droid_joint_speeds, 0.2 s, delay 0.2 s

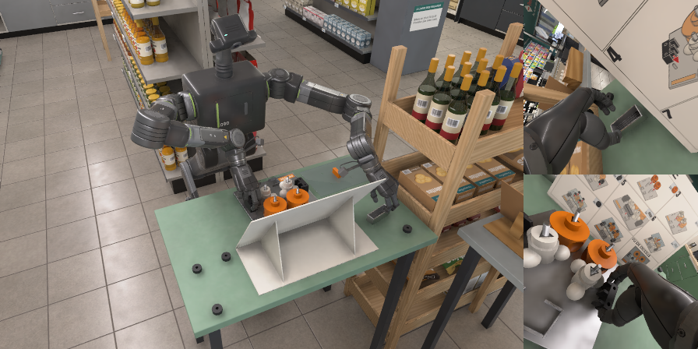R joints 118 26 -121 136 54 -75 115, 375 -77 46, 0 -3 -100, 100 4 0, 53, tips 15 13 124, 24 80 125, 6 83 125, -10 41 60, -22 40 54. L joints 81 43 -74 85 44 -81 45, 619 304 62, -4 24 -97, -99 -16 0, 39, tips 15 -21 124, 24 -75 125, 6 -75 125, -10 -40 66, -21 -39 59. Torso joints 259. Base. Camera 1319 -508 992, -70 35 -63, 46 89 -1

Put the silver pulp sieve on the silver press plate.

[0.00, 0.00, 0.00, -0.01, 0.00, 0.00, 0.00, 0.32, 0.000, -0.033, 0.000, 0.000, 0.023, 0.000, 0.000, 0.018, 0.000, 0.001, 0.000, 0.009, -0.002, 0.000, 0.006, -0.06, -0.01, -0.05, -0.03, -0.04, 0.08, 0.05, 0.70, -0.004, 0.032, 0.012, 0.000, -0.009, 0.004, 0.000, -0.010, 0.005, 0.000, 0.004, 0.016, 0.002, 0.000, 0.016, 0.000, 0.000, 0.000, 0.00]
